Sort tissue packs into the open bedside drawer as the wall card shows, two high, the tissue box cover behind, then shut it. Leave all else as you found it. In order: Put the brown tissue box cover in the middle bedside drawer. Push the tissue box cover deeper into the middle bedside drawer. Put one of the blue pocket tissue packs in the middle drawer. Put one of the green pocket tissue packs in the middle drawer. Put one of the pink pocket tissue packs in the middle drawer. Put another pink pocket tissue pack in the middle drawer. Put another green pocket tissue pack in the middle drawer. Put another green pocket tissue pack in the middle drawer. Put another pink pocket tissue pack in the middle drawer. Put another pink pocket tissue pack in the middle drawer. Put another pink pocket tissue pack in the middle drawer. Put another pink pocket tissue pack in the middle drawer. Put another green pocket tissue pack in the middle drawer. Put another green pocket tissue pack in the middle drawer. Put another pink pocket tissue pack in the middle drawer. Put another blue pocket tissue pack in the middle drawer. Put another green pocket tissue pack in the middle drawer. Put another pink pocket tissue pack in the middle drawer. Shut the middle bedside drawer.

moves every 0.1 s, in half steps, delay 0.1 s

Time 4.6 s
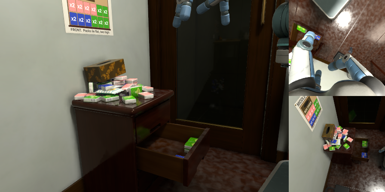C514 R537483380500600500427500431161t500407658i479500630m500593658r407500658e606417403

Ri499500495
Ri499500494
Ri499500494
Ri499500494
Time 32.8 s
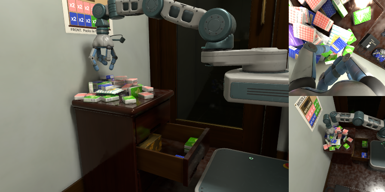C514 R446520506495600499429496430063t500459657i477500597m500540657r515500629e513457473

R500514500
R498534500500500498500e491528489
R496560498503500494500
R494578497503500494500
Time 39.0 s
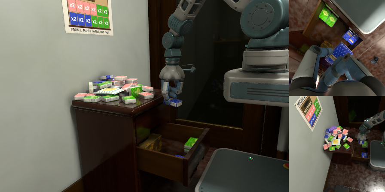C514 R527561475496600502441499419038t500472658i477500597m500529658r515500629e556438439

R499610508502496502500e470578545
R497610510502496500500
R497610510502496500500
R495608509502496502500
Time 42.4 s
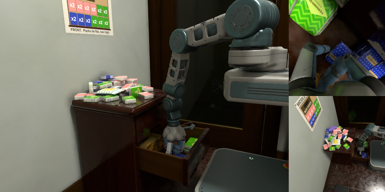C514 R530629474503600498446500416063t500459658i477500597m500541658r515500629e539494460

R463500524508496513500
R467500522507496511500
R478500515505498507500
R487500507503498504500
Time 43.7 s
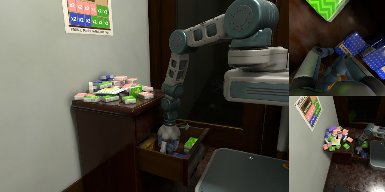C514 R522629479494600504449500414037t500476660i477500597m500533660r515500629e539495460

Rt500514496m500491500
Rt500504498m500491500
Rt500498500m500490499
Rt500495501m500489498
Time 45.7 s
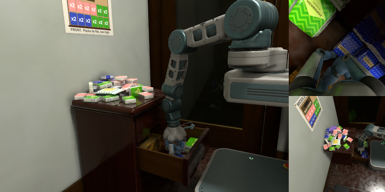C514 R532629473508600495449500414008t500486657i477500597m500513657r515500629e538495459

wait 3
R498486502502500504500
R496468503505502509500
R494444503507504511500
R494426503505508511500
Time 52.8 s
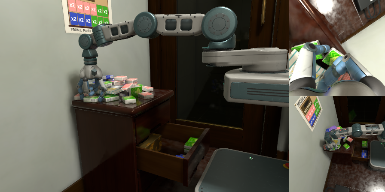C514 R433555485496600501407496537082t500459657i477500597m500560658r515500629e503478460

Rt500514501
hold
hold
Rt500504500
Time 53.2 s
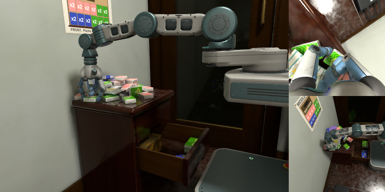C514 R433555485496600501407496537061t500470659i477500597m500550658r515500629e503478460

hold
hold
hold
hold
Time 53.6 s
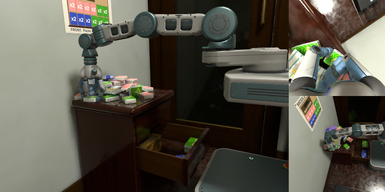C514 R433555485496600501407496537060t500471659i477500597m500550658r515500629e503478460

R500490502e503498494
R500474500
R500450498
R504436498
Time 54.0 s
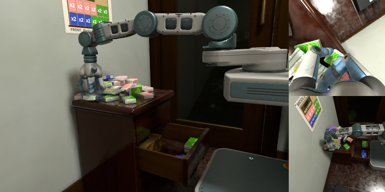C514 R433551485496600501407496537059t500472659i477500597m500550658r515500629e503477459

R511424495
R517422490
R517438490
R515460492
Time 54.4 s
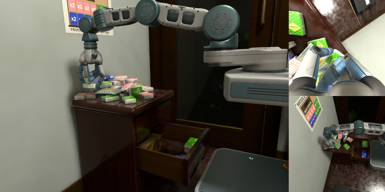C514 R436536484495600501407495537059t500472659i477500597m500550658r515500629e505467457

R508482497
hold
hold
R500500500
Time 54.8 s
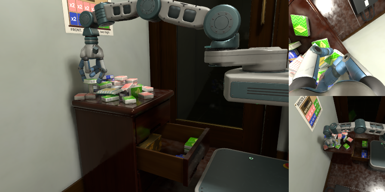C514 R437532483496600501407496537059t500472659i477500597m500550658r515500629e507462455

hold
hold
R516500498e512490487
R537500496500502500500e527476473
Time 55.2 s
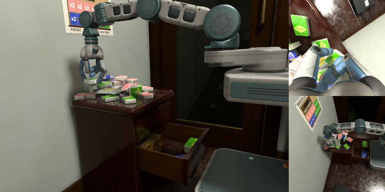C514 R437532483496600501407496537059t500472659i477500597m500550658r515500629e506462455

R565498492
R590498491500504500500
R606498489500506500500
R612498487
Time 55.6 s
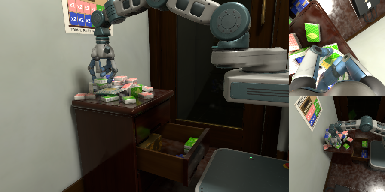C514 R452532482495600501408495539059t500472659i477500597m500550658r515500629e516454448

R612498487500504498500
R612498487500506496500
R612500489
R612500489500504498500e573466466
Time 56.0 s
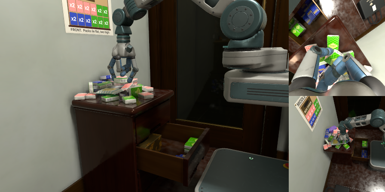C514 R476532479495600501410495542059t500472659i477500597m500550658r515500629e532441440

R610500489500506498500e573470466
R610502487500506498500e568468472
R610512491500506498500
R610522493
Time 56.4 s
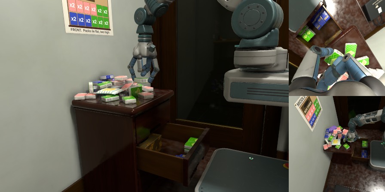C514 R499533476495600502411495546059t500472659i477500597m500550658r515500629e547433433

R603538496500506496500
R595552499500506496500
R580570504498506498500
R568584508498506500500
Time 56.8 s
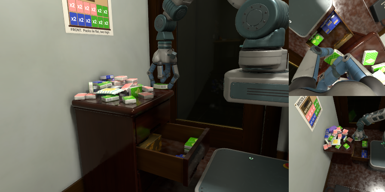C514 R520542476496600502413495549059t500472659i477500597m500550658r515500629e557429431

R551596512500506498500
R537600514502506498500e484552550
R522606517502506500500
R514608518500506500500
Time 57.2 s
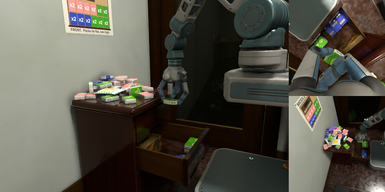C514 R530562478497600502415496553058t500472659i477500597m500550658r515500629e556437441

R510608519
R508608519502504500500
R508608517502504502500e484584548
R508608517502504502500e489594545
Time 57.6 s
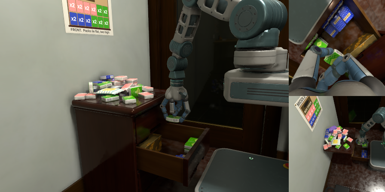C514 R533586482497600501417497555058t500472659i477500597m500550658r515500629e550452454

R504604515502504500500
R501600512
R497594508
R493588505
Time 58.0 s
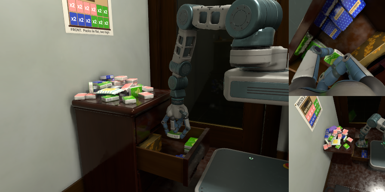C514 R534607485497600502418497557058t500472659i477500597m500550658r515500629e547471463

R494580501
R496570502
R500558500e498556502
R504546498500500500500e502544498
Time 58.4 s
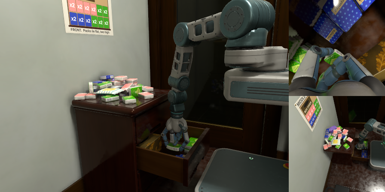C514 R533624485497600502418497557058t500472659i477500597m500550658r515500629e544487467

R513526492497500496500
R522508488495500491500
R524502485493500491500
R522502487495500491500
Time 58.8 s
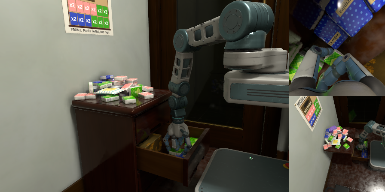C514 R536629483501600499418501557058t500472659i477500597m500550658r515500629e544494468

R513500493
R504500497498500498500
hold
hold
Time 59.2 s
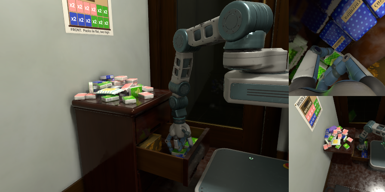C514 R539629482504600497418505557058t500472659i477500597m500550658r515500629e544494468

hold
Rt500489499m500510500
Rt500487499
hold
hold
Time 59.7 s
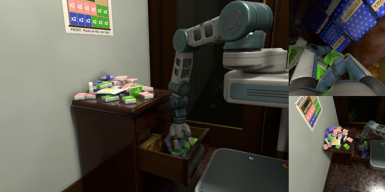C514 R539629482504600497418505557076t500462658i477500597m500557658r515500629e544494468

hold
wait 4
R500490500
R498476502
R496458503
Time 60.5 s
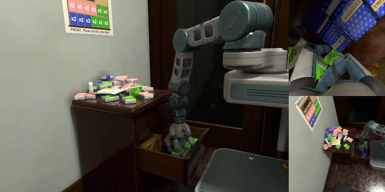C514 R539628482504600497418505557081t500459658i477500597m500559658r515500629e544493468

R494448503
R496454503
R496470502
R498484500
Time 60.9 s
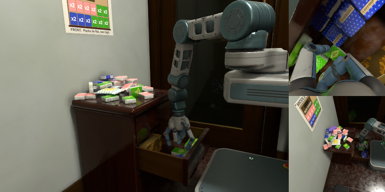C514 R538619482504600497418505557081t500459658i477500597m500559658r515500629e544484467

R500494500
hold
hold
hold
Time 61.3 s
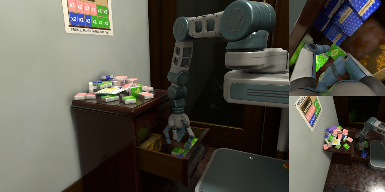C514 R537617482504600497418505557081t500459658i477500597m500559658r515500629e544482467

Rt500511503m500486500
Rt500510504m500494503
Rt500512503m500494503
Rt500517498m500493503
Rt500517496m500493503
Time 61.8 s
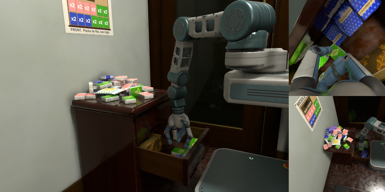C514 R537617482504600497418505557064t500469661i477500597m500552660r515500629e544482467

Rm500491502
Rm500490501
Rm500488499
Rm500487499
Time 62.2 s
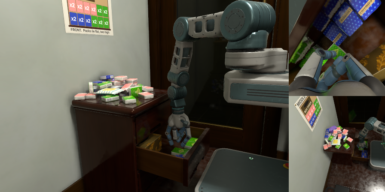C514 R537617482504600497418505557039t500486658i477500597m500543663r515500629e544482467

Rm500487499
Rm500488498
Rm500487498
Rm500487497
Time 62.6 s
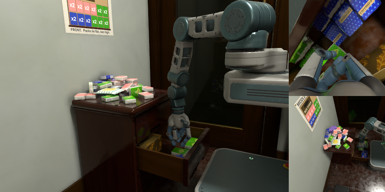C514 R537617482504600497418505557024t500486658i477500597m500529661r515500629e544482467

R500500500500496500500m500488497
R498502502500486500500
R495502505502476502500
R493502507502468502500
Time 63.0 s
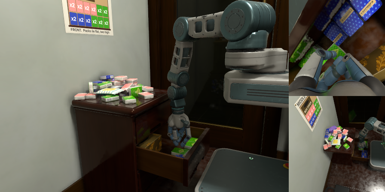C514 R537617483504600497416505553011t500486658i477500597m500515658r515500629e543482467

R491500505502464502500
R491500505502462500500
R493502505502462500500
R493502507502462502500
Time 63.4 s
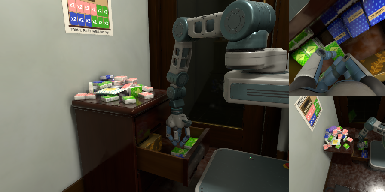C514 R536617484503600499405503531009t500486658i477500597m500514658r515500629e543483466

R493502507502462502500
R491500507502462502500
R491502505502462502500
R493502507502462502500
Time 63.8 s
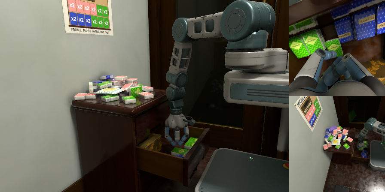C514 R534618485502600501400502503009t500486658i477500597m500514658r515500629e542483466

R493502507502462500500
R493500507502462500500
R493502505502462502500
R493502505502462502500
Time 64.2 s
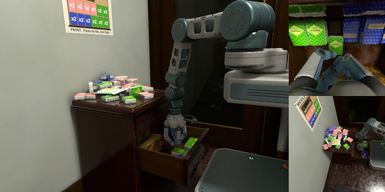C514 R532618487501600503403501475009t500486658i477500597m500514658r515500629e542484467

R491502507502462502500
R491500507502462502500
R493500507502462502500
R493502507502462502500
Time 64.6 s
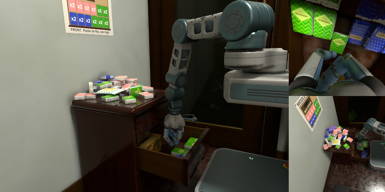C514 R531618488498600504414500449009t500486658i477500597m500514658r515500629e542484467

R493502507502462502500
R493502505502462500500
R493504507502462500500
R491510507500464502500
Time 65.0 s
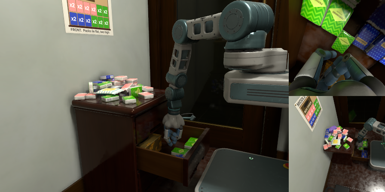C514 R529619490496600504432500427009t500486658i477500597m500514658r515500629e543485468

R489522509500472502500
R487542508502484500500
R491548505
R502538496500498500500e513548475
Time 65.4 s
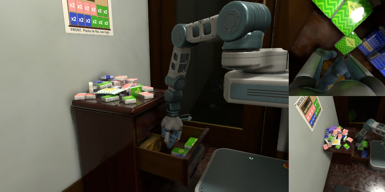C514 R527624491494600504448500415009t500486658i477500597m500514658r515500629e542490470

R519522490497500496500
R533510480495500491500
R539504478493502487500
R541500475493500487500
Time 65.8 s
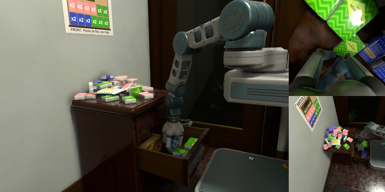C514 R530629489498600501449500414009t500486658i477500597m500514658r515500629e543496467

R537500478493500489500
R528498483493500489500
R517498490
R506500497
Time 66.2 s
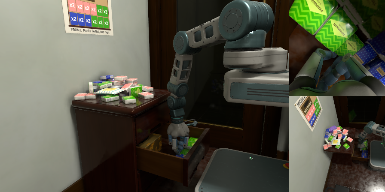C514 R538629485506600497448500414009t500486658i477500597m500514658r515500629e544495467

hold
hold
hold
R498486502502500502500
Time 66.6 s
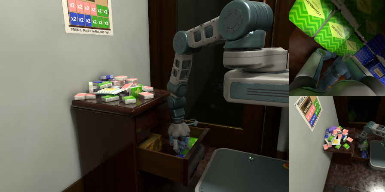C514 R539629484507600496449500414009t500486658i477500597m500514658r515500629e543495467

R496468503503500506500
R494440503505504511500
R494418503507506511500
R496400502505508509500
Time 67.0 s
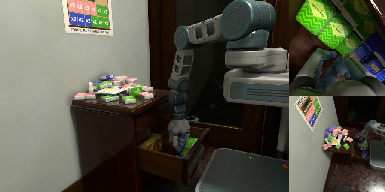C514 R538623485503600498448500415009t500486658i477500597m500514658r515500629e545488467

R500392500502512504500e526404469
R500388500500514502500e527404463
R500388498498514502500e524406467
R498388498498512502500e522408466
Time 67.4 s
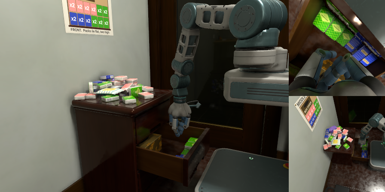C514 R537600485498600502441500419009t500486658i477500597m500514658r515500629e551468461

R498388496498512502500e525408459
R497386496498514502500e526414455
R497388496498514502500e528422451
R495388495498512502500
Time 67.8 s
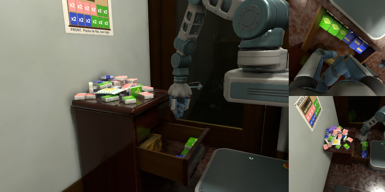C514 R537577484496600502434499425009t500486658i477500597m500514658r515500629e556449452

R492388499500514502500
R482390502500514502500
R469392504498516504500
R452402510498518504500
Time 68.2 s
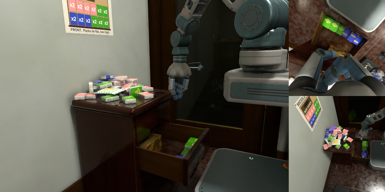C514 R535553484494600503427498432009t500486658i477500597m500514658r515500629e562434441

R433414518498518502500
R417434524500516502500
R404452529500516504500e462514512
R398472530500516504500
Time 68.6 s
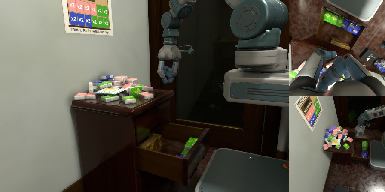C514 R522535487493600503419496441009t500486658i477500597m500514658r515500629e559429436

R402486530500514504500
R424496525500510502500
R452498516500506502500
R477498507
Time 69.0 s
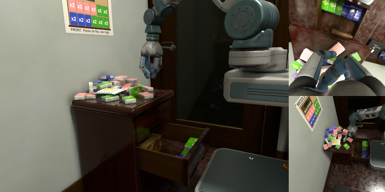C514 R503531493491600504414495450009t500486658i477500597m500514658r515500629e549433441

R492500501
hold
hold
hold
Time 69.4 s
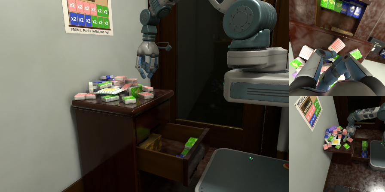C514 R499531494491599504413494451009t500486658i477500597m500514658r515500629e547434442

Rt500490498m500507500
hold
Rt500489499m500507500
Rt500483501m500507499
Rt500482501m500507499
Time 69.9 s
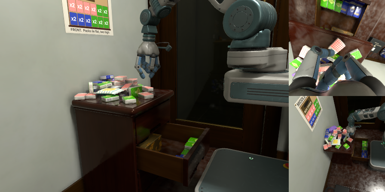C514 R499531494491599504413494451024t500477656i477500597m500520658r515500629e548434442

Rt500486501m500507499
Rm500508500
Rm500509500
Rm500510500
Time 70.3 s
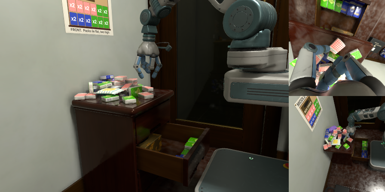C514 R499531494491599504413494451049t500459657i477500597m500527657r515500629e548434442

Rm500511500
hold
hold
hold
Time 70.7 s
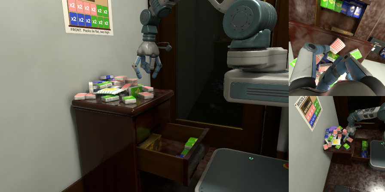C514 R499531494491599504413494451061t500459657i477500597m500539657r515500629e548434442

R498514502502500500500
R496534502504500498500
R492560501508500497500
R490578501512500497500
